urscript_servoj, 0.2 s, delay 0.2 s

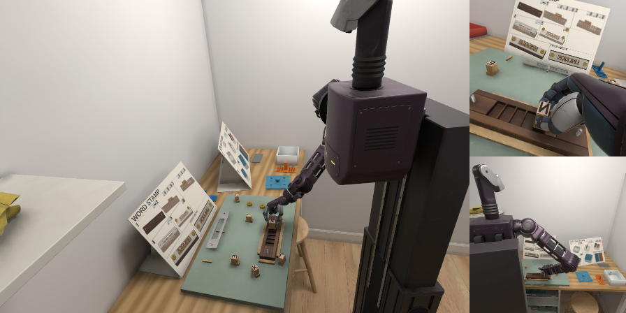R joints -37 47 -21 101 -59 -15 138, 260 -252 80, 24 44 -87, 93 -35 8, 19, tips 13 22 104, 20 53 105, 5 55 105, -8 35 47, -18 35 43. Torso joints 888. Base. Camera 324 617 835, 6 -89 -45, -99 -1 -11
servoj([-0.6465, 0.8280, -0.3612, 1.7679, -1.0305, -0.2618, 2.4110])
rq_move(194)
set_thumb([0.013, 0.022, 0.104])
set_index([0.020, 0.053, 0.105])
set_middle([0.005, 0.055, 0.105])
set_ring([-0.008, 0.035, 0.047])
set_little([-0.018, 0.035, 0.043])
set_torso([0.888])
set_base([0.000, 0.000, 0.0000])

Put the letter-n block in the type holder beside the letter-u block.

servoj([-0.6255, 0.7872, -0.3534, 1.7102, -1.0517, -0.2204, 2.4128])
rq_move(242)
set_thumb([0.014, 0.040, 0.099])
set_index([0.019, 0.044, 0.102])
set_middle([0.004, 0.048, 0.102])
set_ring([-0.008, 0.035, 0.048])
set_base([0.000, 0.000, -0.0001])
